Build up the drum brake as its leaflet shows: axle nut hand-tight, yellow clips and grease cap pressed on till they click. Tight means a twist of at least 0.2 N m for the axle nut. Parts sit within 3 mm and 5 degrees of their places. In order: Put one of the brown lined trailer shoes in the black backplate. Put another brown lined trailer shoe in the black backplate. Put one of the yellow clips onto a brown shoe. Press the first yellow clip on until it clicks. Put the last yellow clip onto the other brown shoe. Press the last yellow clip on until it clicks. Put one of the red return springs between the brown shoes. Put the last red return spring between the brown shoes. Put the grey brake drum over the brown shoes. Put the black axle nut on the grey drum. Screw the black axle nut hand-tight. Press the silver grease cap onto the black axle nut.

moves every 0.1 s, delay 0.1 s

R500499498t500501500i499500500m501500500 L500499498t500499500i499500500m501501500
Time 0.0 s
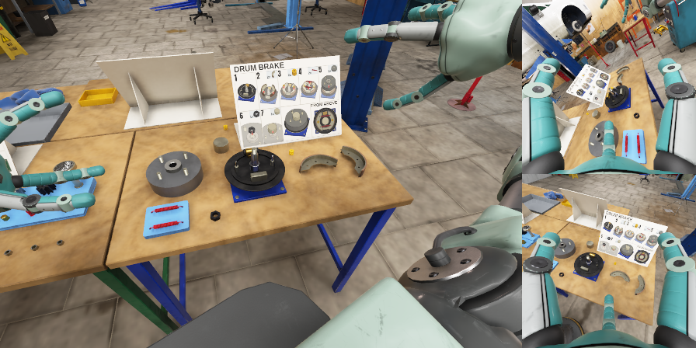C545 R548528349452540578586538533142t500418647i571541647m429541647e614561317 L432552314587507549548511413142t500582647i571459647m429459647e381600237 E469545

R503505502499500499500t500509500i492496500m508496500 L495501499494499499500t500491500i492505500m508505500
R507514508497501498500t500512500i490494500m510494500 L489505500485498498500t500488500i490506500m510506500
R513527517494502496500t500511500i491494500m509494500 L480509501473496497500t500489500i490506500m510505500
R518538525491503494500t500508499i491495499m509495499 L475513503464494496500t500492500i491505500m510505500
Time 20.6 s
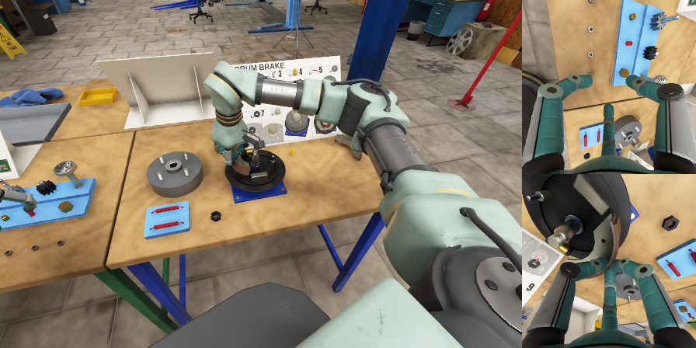C545 R476607378492598519412502453000t500490646i505505644m495505644e550555351 L362599323475591534427460555056t500536647i531482646m469482647e366561235 E469545

hold
hold
hold
R501499499
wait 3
R501498499
hold
hold
R501504499501499499500
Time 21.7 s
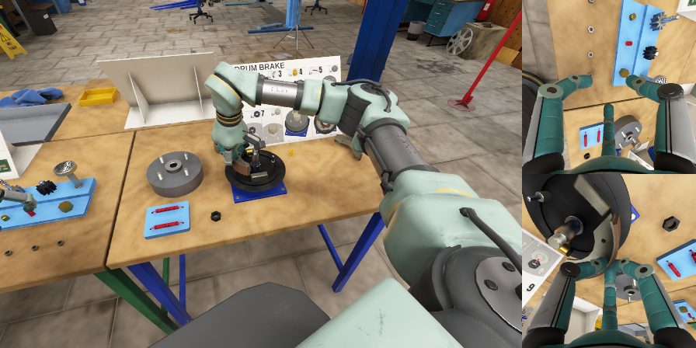C545 R476608378492598519412502453000t500490646i505505644m495505644e550555351 L362599323475591534427460555056t500536647i531482646m469482647e366561235 E469545

R500509499502497498500
R500512499
R499510499502498499500
R500508499
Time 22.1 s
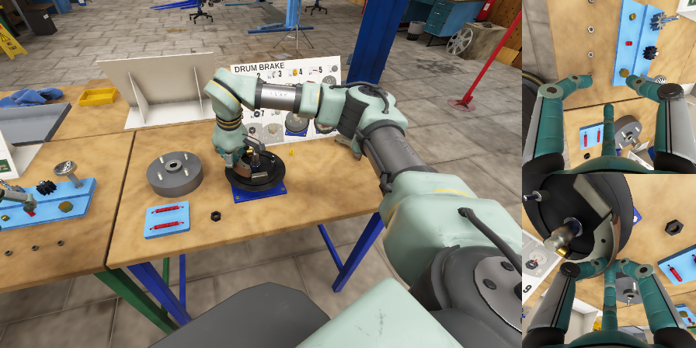C545 R476611378494598520413504451000t500490646i505505644m495505644e549557351 L362599323475591534427460555056t500536647i531482646m469482647e366561235 E469545

R500508498
R500508498
R500509499
R501508499
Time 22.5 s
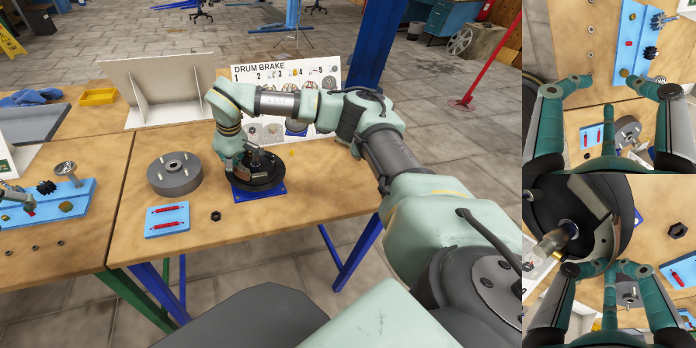C545 R476615378494598521413505450000t500490645i505505644m495505644e549559351 L362599324475591534427460555056t500536647i531482646m469482647e366561235 E469545

R502507499
R502504499
hold
R501500499
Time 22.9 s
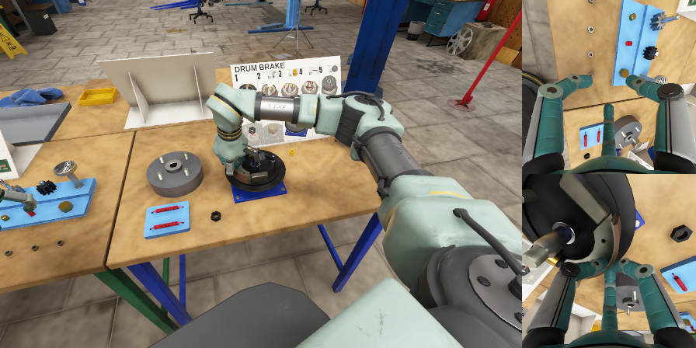C545 R476617378493598521413505450000t500490645i505506644m495505644e549560351 L362599324475591534427460555056t500536647i531482646m469482647e366561235 E469545

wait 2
Rt500515492i484489488m517489488
R501499499500499500500t500499500i499500500m501500500
R501493499t500498500i501501500m499501500
R501485499500500500500t500498500i502501500m498501500
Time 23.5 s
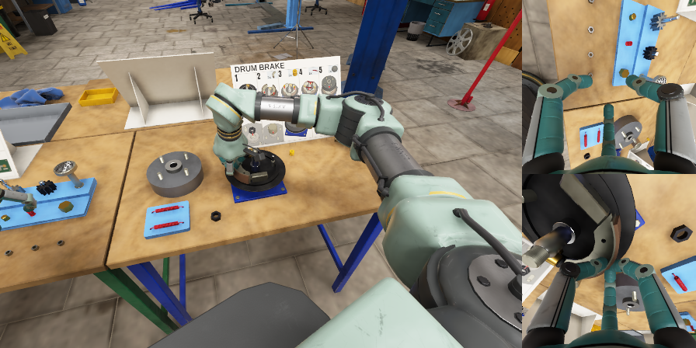C545 R476617378493598521414505450003t500488646i506506645m494506645e549560351 L362599324475591534427460555056t500536647i531482646m469482647e366561235 E469545

R501478499t500497499i503501499m498501499
R501475499t500493500i507503500m493503500
R501478499i509503501m492504501
R501483499i508503502m492503502
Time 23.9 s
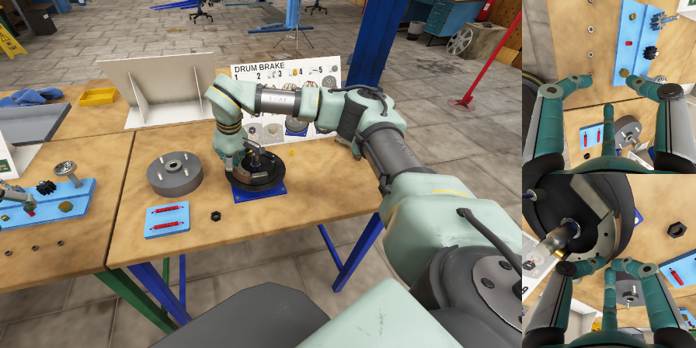C545 R476611378493598521413505450013t500483646i511509644m489508645e549556351 L362599324475591534427460555056t500536647i531482646m469482647e366561235 E469545

R501489499t500498501i505501502
Ri503501501m497501501
hold
hold
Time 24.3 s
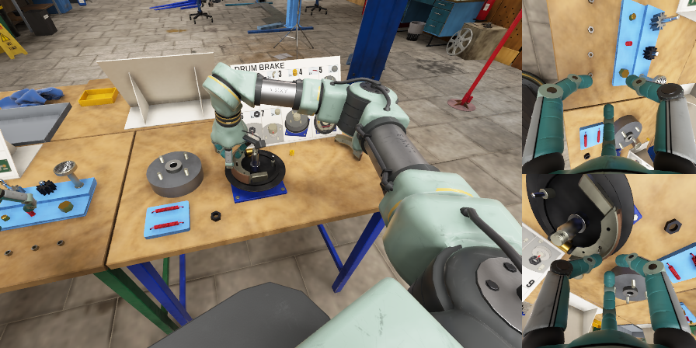C545 R476607378494598521413505450024t500479647i517511646m483511647e549554351 L362599324475591534427460555056t500536647i531482646m469482647e366561235 E469545

R500487499m499500500
R500476499
R500466499
R501466499
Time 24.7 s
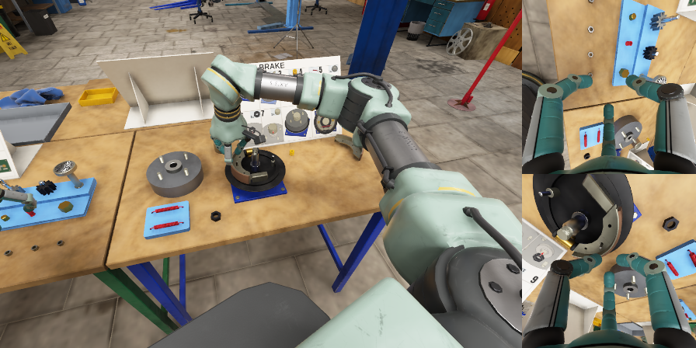C545 R476601378493598521413505450025t500479647i518511646m482511647e549550351 L362599324475591534427460555056t500536647i531482646m469482647e366561235 E469545

R501470499
R501477499
R500487499
hold
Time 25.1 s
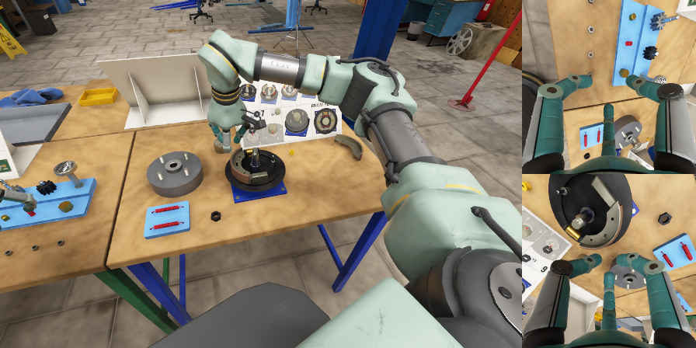C545 R476592378493598521413505450025t500479647i518511646m482511647e549545351 L362599324475591534427460555056t500536647i531482646m469482647e366561235 E469545

R501498499
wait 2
B502498497
B510494488
B520486475
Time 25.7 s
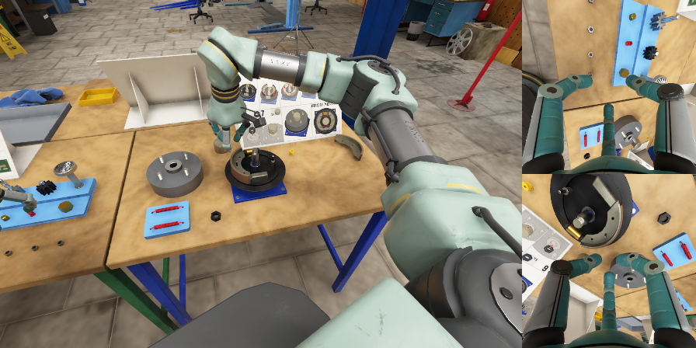C545 R476592378494598521413505450025t500479647i518511646m482511647e550545353 L362599324475591534427460555056t500536647i531482646m469482647e366561238 E469545

B530479462
B538473452
B543470446
B544468444
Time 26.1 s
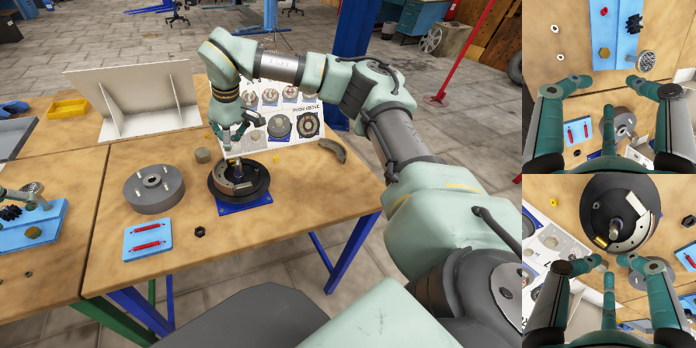C545 R476593380494598521413505450025t500479647i518511646m482511647e552545354 L362600325476591534427460555056t500536647i531482646m469482647e367561243 E469545

B542469446
B538473451
B530478460
B521485472
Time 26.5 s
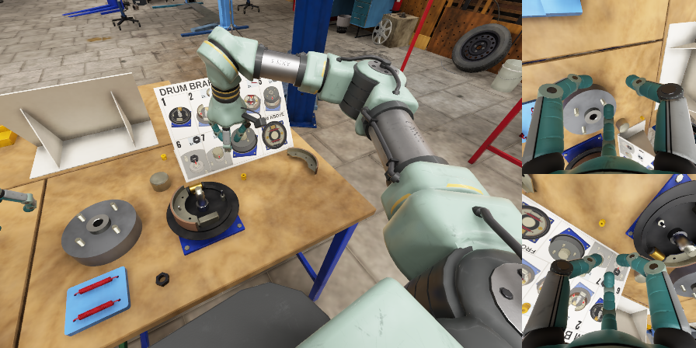C545 R476593377493598521413505450025t500479647i518511646m482511647e551545351 L362599323475591534427460555056t500536647i531482646m469482647e366561237 E469545

B511492486
hold
hold
hold
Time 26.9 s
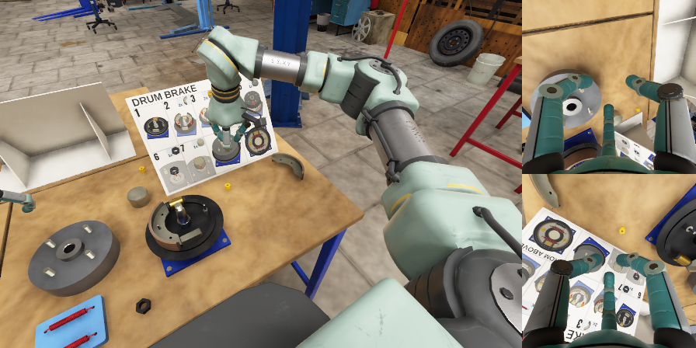C545 R476592377493598521413505450025t500479647i518511646m482511647e549545350 L361599322475591534427460555056t500536647i531482646m469482647e365561233 E469545

hold
hold
R501501502
hold
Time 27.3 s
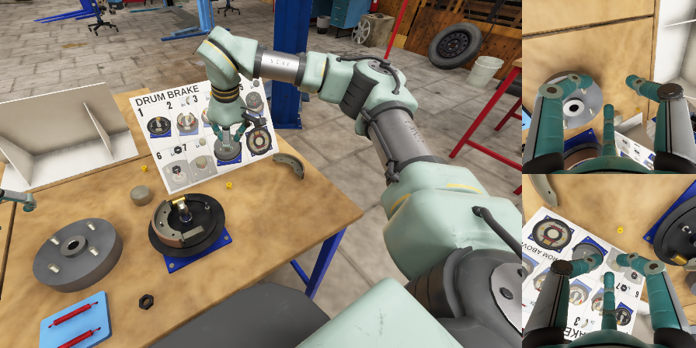C545 R476592378494598521413505450025t500479647i518511646m482511647e549545351 L361599324475591534427460555056t500536647i531482646m469482647e366561236 E469545

hold
hold
hold
hold
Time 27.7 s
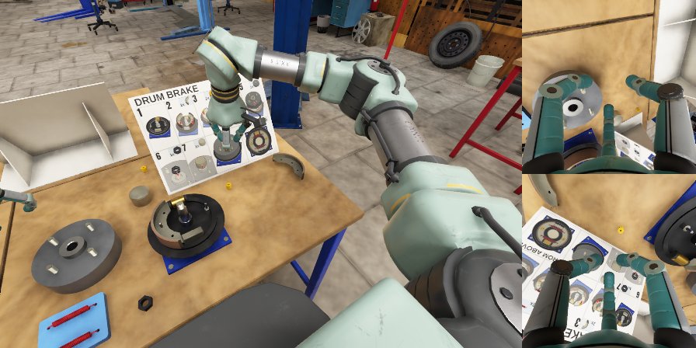C545 R476592378494598521413505450025t500479647i518511646m482511647e549545351 L362599324475591534427460555056t500536647i531482646m469482647e366561235 E469545

E501500
E514503
E542508
E575514
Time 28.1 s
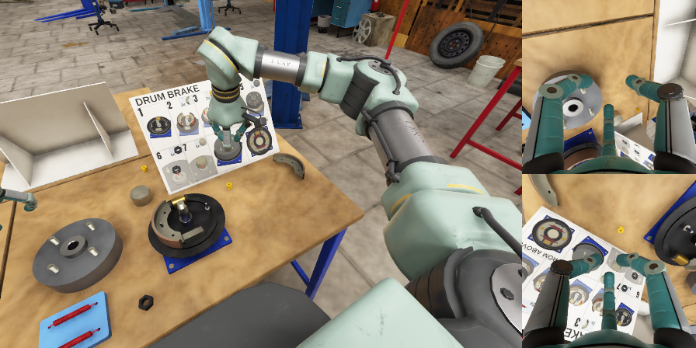C545 R480592379494598521412505452025t500479647i518511646m482511647e551545350 L364599327476591534428460557056t500536647i531482646m469482647e366561238 E470545

E599519
E604520
E586517
E554511
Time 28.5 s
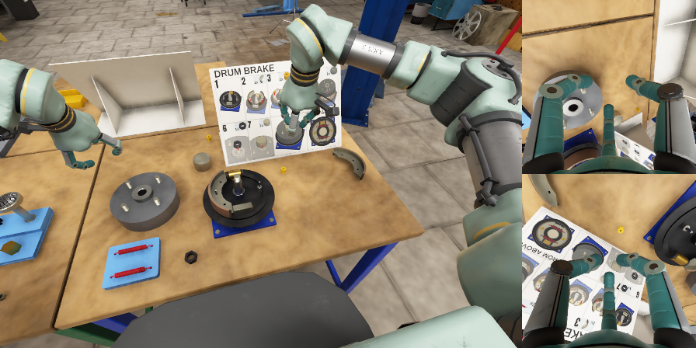C549 R536591376502598522401505488025t500479647i518511646m482511647e593543323 L410598371490591541455460579056t500536647i531482646m469482647e379559288 E492549

hold
hold
hold
hold
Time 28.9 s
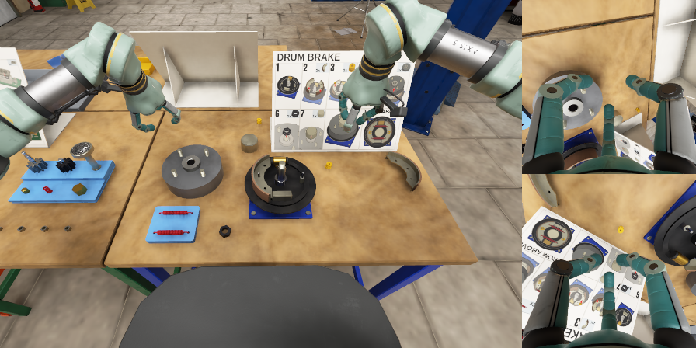C551 R556590370505598521400505502025t500479647i518511646m482511647e604543310 L429597382496591542466460585056t500536647i531482646m469482647e388559304 E500551

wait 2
R506501498500491498500t500494500i505502500m495503500 L501497489500502501500e496497497
R513505496500481496500t500490500i509505500m491505500 L503496477500505502500e489492492
R523509495500468494500 L504494461500508504500e482490486
R530512493501459493500 L506493451500511505500e479489483
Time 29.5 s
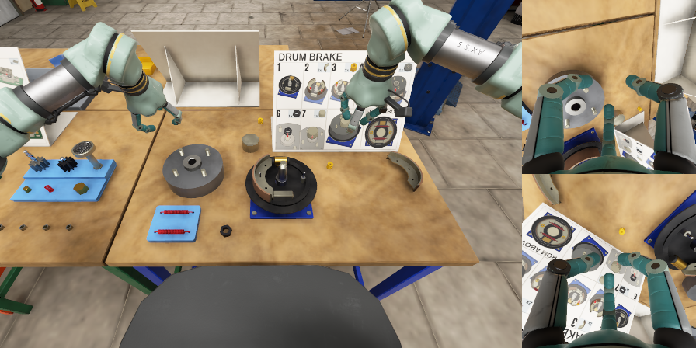C551 R558592370505597522401508488038t500472647i523514646m477514647e608543307 L430597377496591542469459586056t500536647i531482646m469482647e384557301 E500551

R534513494501453491500 L506493448499511506500e482492484
R535514493501451490500 L505494451499511505500
R535513495501451489500 L505495459499510504500
R535515494502451489500 L503498467499508503500
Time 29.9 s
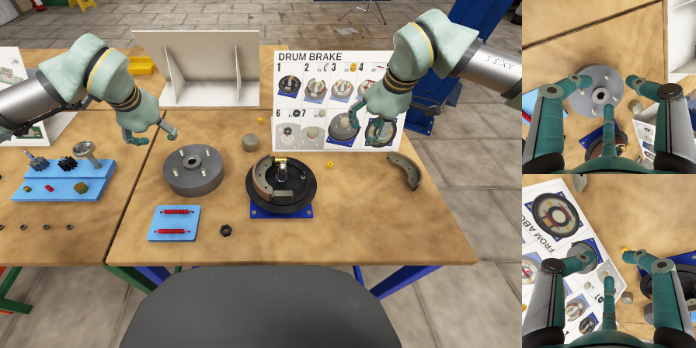C551 R570597368502597525424518437045t500469647i527516646m473516647e617544300 L432595361496590543484457589056t500536647i531482646m469482647e377554295 E500551

R534515494502451488500 L502504478499505503500
R534514494502450488500 L501507488499503502500
R534514494502451487500 L501507495
R535514494503451487500
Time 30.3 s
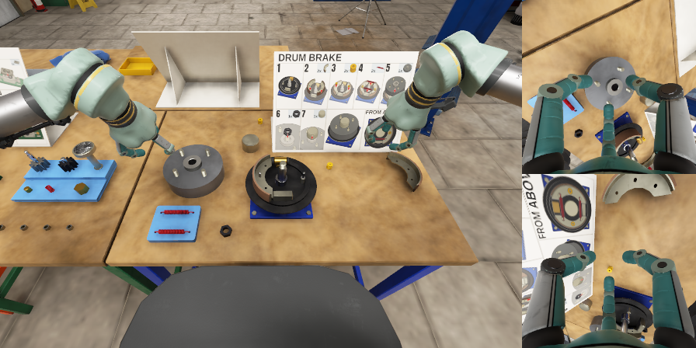C551 R582603367500596528477527407045t500469647i527516646m473516647e624545292 L433597354495591542491458590056t500536647i531482646m469482647e375555293 E500551

R535514494504451487500
R535514494504451487500
R535514494504451486500
R534514494504452485500
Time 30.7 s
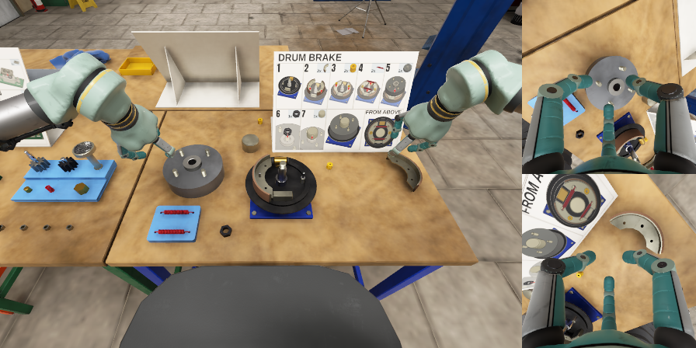C551 R595608365497595532538530413045t500469647i527516646m473516647e630547283 L433597353496591542491458590056t500536647i531482646m469482647e375555293 E500551

R534514494504452485500
R534514494505452485500
R533513494505454485500
R530512494505457485500
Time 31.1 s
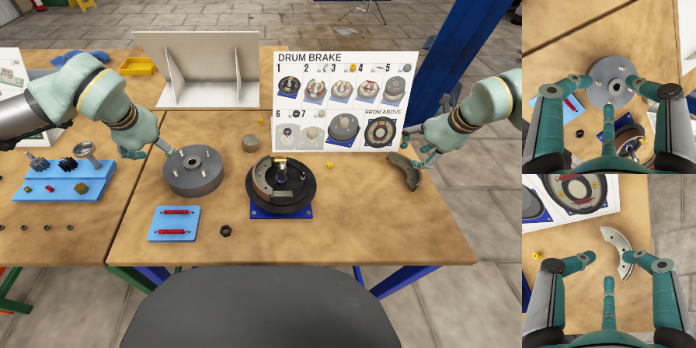C551 R607614364495594534585522451045t500469647i527516646m473516647e634548276 L433597353496591542491458590056t500536647i531482646m469482647e375555293 E500551

R525511495505462487500
R520510496504469489500
R512511497503479493500
R505511498501488496500
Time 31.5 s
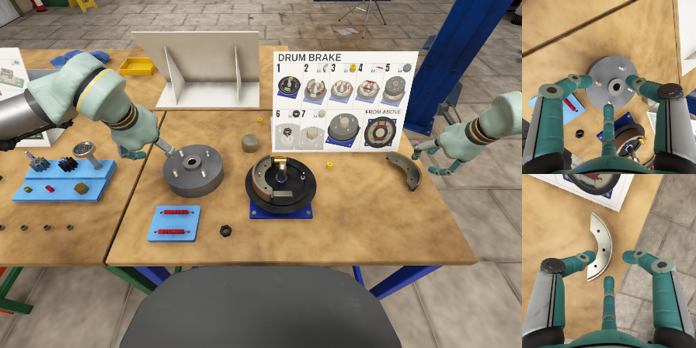C551 R616618363493593537599509494045t500469647i527516646m473516647e636550273 L433597354496591542491458590056t500536647i531482646m469482647e375555294 E500551

R501508498
hold
L499499499
hold
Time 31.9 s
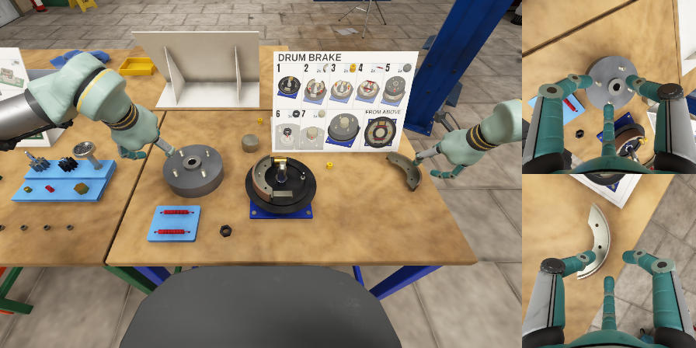C551 R617621363493593537600507501045t500469647i527516646m473516647e636551273 L433597354496591542491458590056t500536647i531482646m469482647e375555293 E500551

hold
hold
hold
R498498500
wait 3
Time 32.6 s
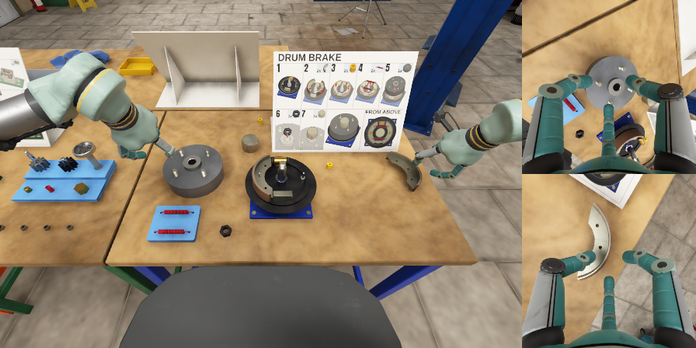C551 R617621363493593537600507501045t500469647i527516646m473516647e635551273 L433597354496591542491458590056t500536647i531482646m469482647e375555293 E500551

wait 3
R499503498t500506500i496497500m504497500
R500508498501500499500
R500514498t500506500m504497500
R500516499t500506500i496498500m505498500
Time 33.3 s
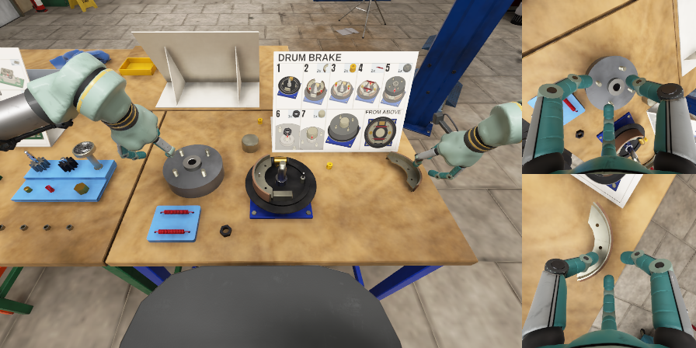C551 R617624363493592538600507501036t500475647i523513646m477513647e635552273 L433597354496591542491458590056t500536647i531482646m469482647e375555293 E500551

R500515500500501500500t500506500i496498500m505498500
R499512500t500506500i496498500m505498500
R499509500t500506500i496498500m505497500
R499506500t500506500i496498500m504497500
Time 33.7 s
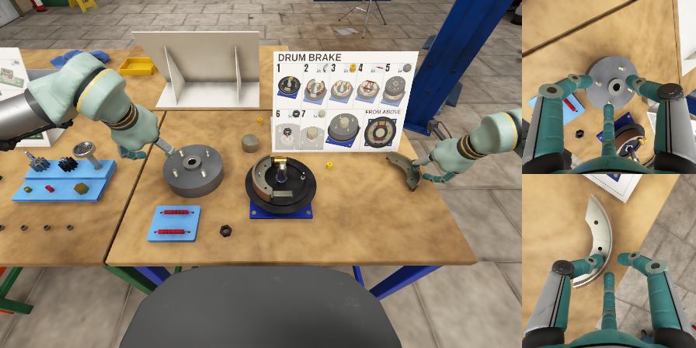C551 R617629363494593537600507500024t500483647i519511647m482511647e635554274 L433597354496591542491458590056t500536647i531482646m469482647e375555293 E500551

R500503500t500506500i496498500m505497500
Rt500506500i496497500m505497500
Rt500501500i496497500m505497500
Ri496497500m505497500
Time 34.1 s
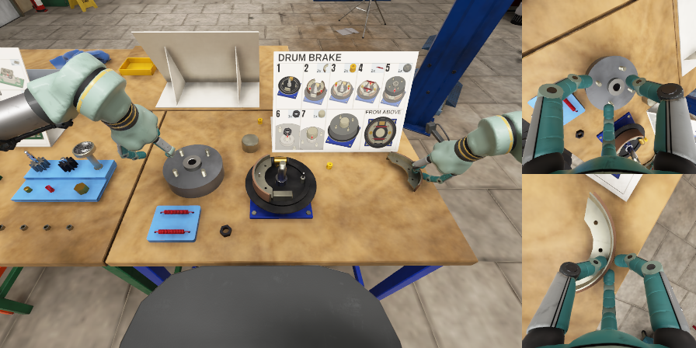C551 R617630363494592538600507500013t500488647i514508647m487508647e635554275 L433597354496591542491458590056t500536647i531482646m469482647e375555293 E500551

Rt500499499i495498500m500499499
R499498499500499500500i495498500
Ri495497500m499500499
R498498499500500500500i495497500
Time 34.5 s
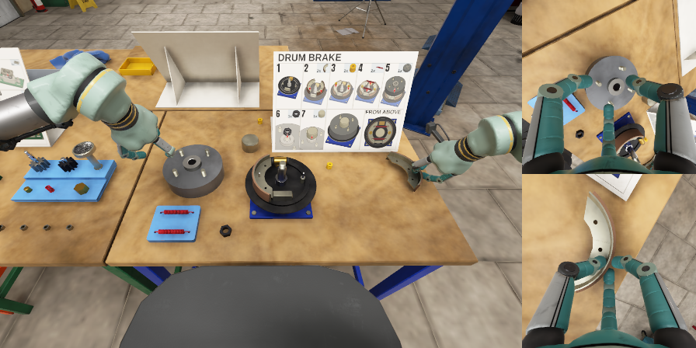C551 R617630363493593537600507501010t500487647i510506647m488507646e634554275 L433597354496591542491458590056t500536647i531482646m469482647e375555293 E500551

Rt500512494i487492491m514492492
Rt500523486i475484478m527484480
Rt500530479i469480468m533480470
Rm530482472
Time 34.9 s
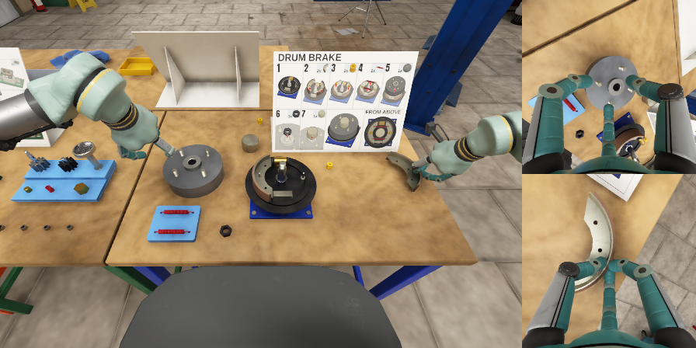C551 R617630363494593537600507500001t500489646i504505644m494505644e634554275 L433597354496591542491458590056t500536647i531482646m469482647e375555293 E500551

hold
Rt500528481
hold
R499496499
R499487498
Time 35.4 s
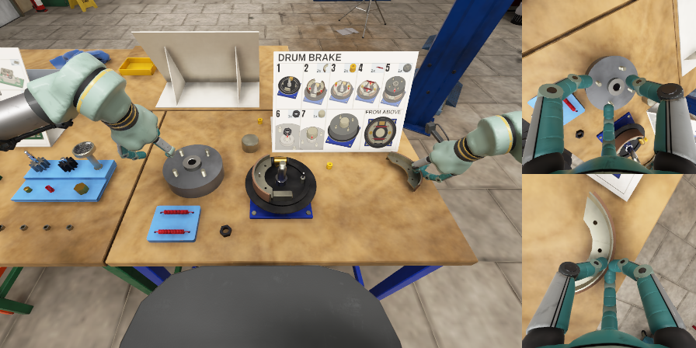C551 R617630363494593537600507500000t500489645i504505644m494505643e634554275 L433597353496591542491458590056t500536647i531482646m469482647e375555293 E500551

R495477498
R479472494501501499500
R460474489501503499500e500487503
R443478485501505499500e496488509
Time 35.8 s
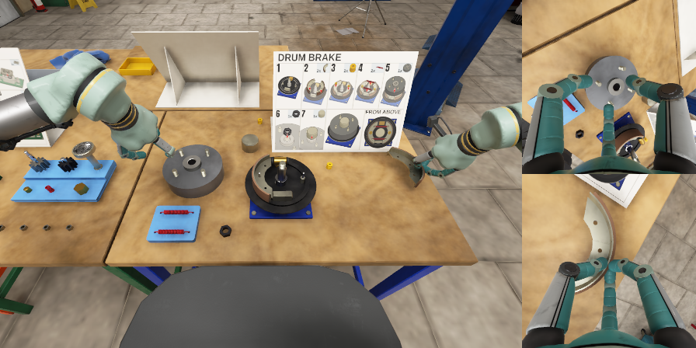C551 R611623362495592538600506499000t500489645i504505644m494505643e635551274 L433597353496591542491458590056t500536647i531482646m469482647e375555293 E500551

R436481485500505499500e492491516
R433483484500505499500
R433484484500505499500
R433484484500505499500
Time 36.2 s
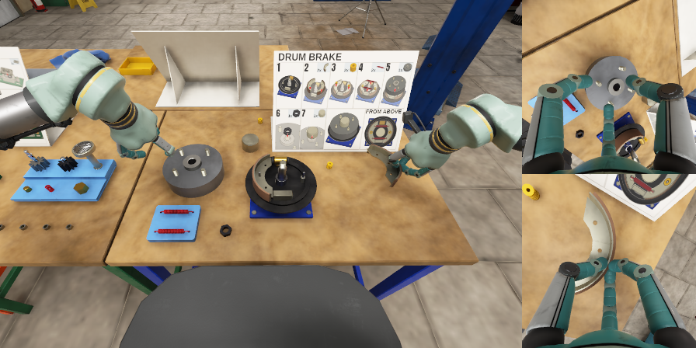C551 R588617356499592538600504493000t500490645i504505644m494505643e632548280 L433597354496591542491458590056t500536647i531482646m469482647e375555293 E500551

R434484484500505499500
R434484484500505499500
R434485483500505499500
R434484483500505499500
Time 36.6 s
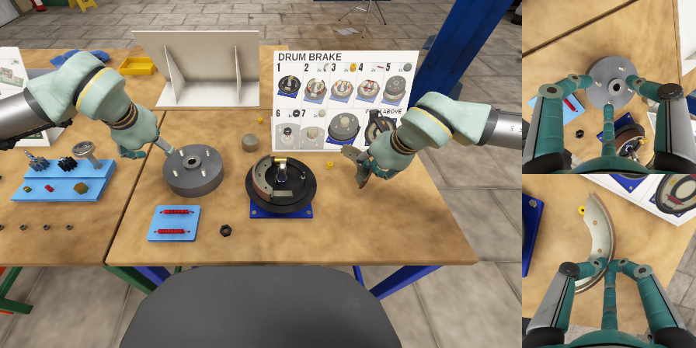C551 R565612351503592538599503486000t500490645i504505644m494505643e623545293 L433597353496591542491458590056t500536647i531482646m469482647e375555293 E500551

R434485483500505499500
R437485485500505499500
R441486486500504499500
R449487487500504499500
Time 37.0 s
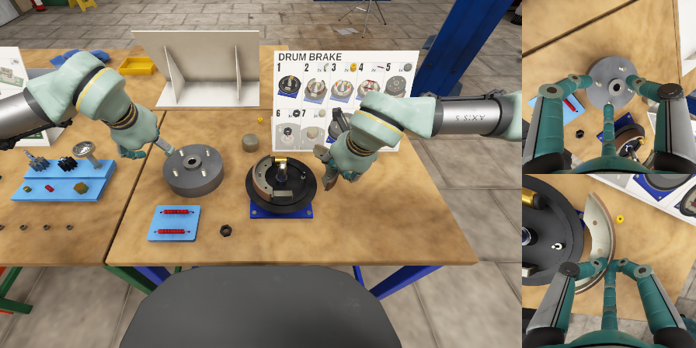C551 R543607345506592538598501480000t500490645i504505644m494505643e607541308 L433597353496591542491458590056t500536647i531482646m469482647e376555293 E500551

R458491488500503500500
R473498492
R486505495
R496507498500501500500
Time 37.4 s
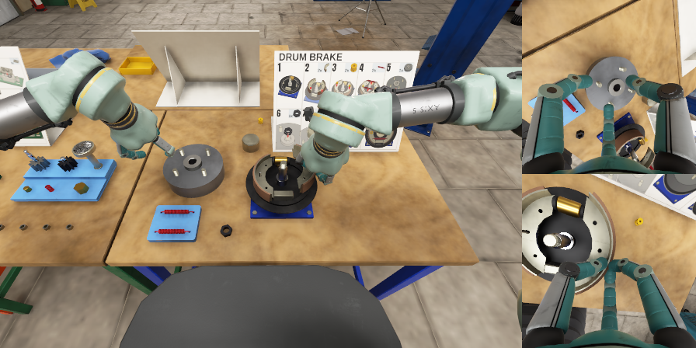C551 R531606343508592538597501478000t500490645i504505644m494505643e596540315 L433597353496591542491458590056t500536647i531482646m469482647e376554293 E500551

hold
R501500499
hold
hold
hold
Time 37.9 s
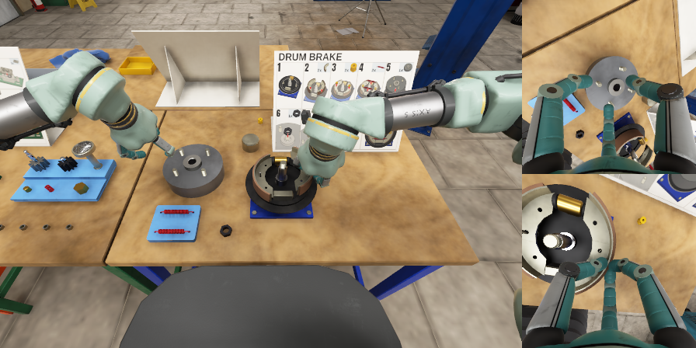C551 R531607342508592538597501477000t500490645i504505644m494505643e595541316 L433597353496591542491458590056t500536647i531482646m469482647e376555293 E500551

hold
R502499499
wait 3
R501498498501500500500
hold
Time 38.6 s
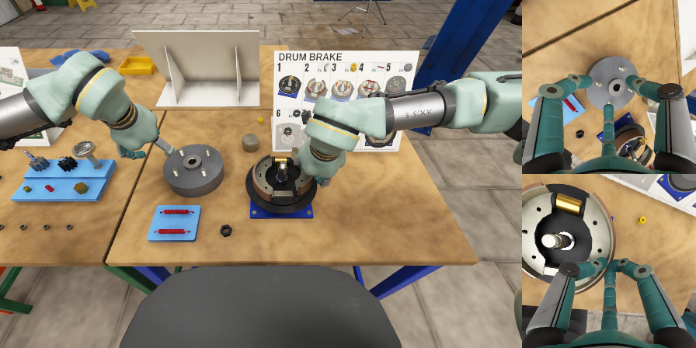C551 R531608342508592538597501477000t500490645i504505644m494505643e595541316 L433597353496591542491458590056t500536647i531482646m469482647e376555293 E500551

hold
R500498499
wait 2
R500503498502500501500
R499507498503501502500
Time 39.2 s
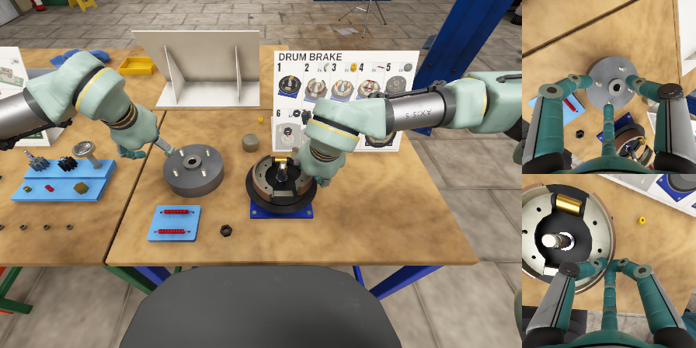C551 R531608342508592538597501477000t500490645i504505644m494505643e595541316 L433597353496591542491458590056t500536647i531482646m469482647e376555293 E500551

R499510498
R500509499
R501509499
R501509499
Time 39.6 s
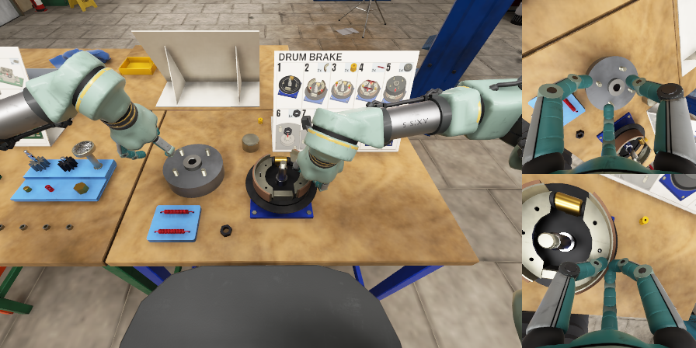C551 R530611342507591540597503476000t500490645i504505644m494505643e595545316 L433597353496591542491458590056t500536647i531482646m469482647e376555293 E500551

R500509499
R499508499
R499505498
hold
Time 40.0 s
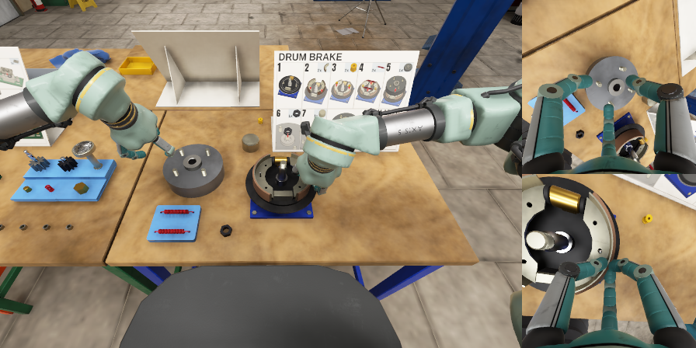C551 R530615342507591540597503476000t500490645i504505644m494505643e595547316 L433597353496591542491458590056t500536647i531482646m469482647e376555293 E500551

hold
R501500499
hold
Rt500521487i477484479m523485481
Rt500508496i491494494m509494495
R501499499t500499500i501500500m499500500
R501493499t500498500i501501500m498501500
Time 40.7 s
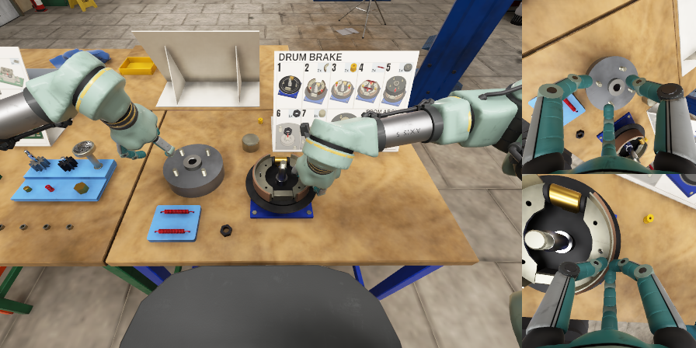C551 R530615343507591541597503476002t500488646i505506645m494506644e595547316 L433597354496591542491458590056t500536647i531482646m469482647e376555294 E500551

R501485499t500497500i502501500m497501500
R500478499t500497499i503502499m497502499
R500475499t500493500i509504501m494503501
R500478499i510504501m493503502
